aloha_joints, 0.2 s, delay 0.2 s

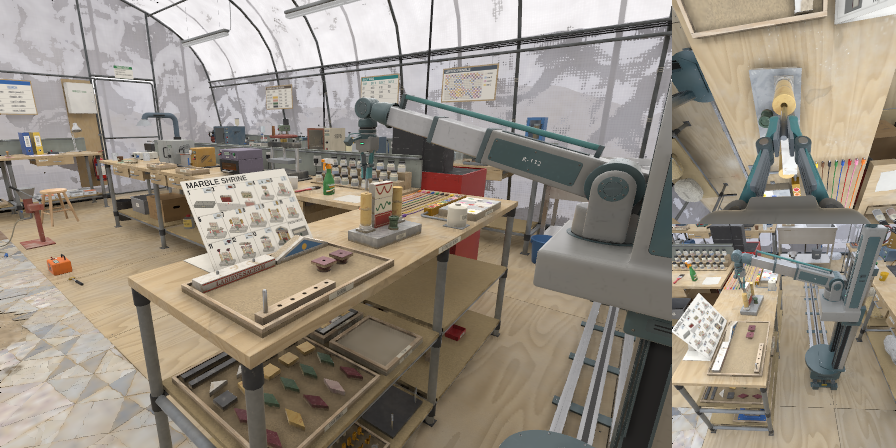R joints -2 105 141 141 0 -105 97, 767 28 1114, 0 0 -100, 100 -8 0, 9. Torso joints 661. Base. Camera -16 1086 1294, 64 -72 -27, -75 -66 0
[-0.039, 1.832, 0.141, 0.141, -0.003, -1.833, 1.685, 0.09, 0.661, 0.000, 0.000, 0.000]

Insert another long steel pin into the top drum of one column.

[-0.042, 1.823, 0.140, 0.140, -0.003, -1.824, 1.688, 0.00, 0.661, 0.000, 0.000, 0.000]
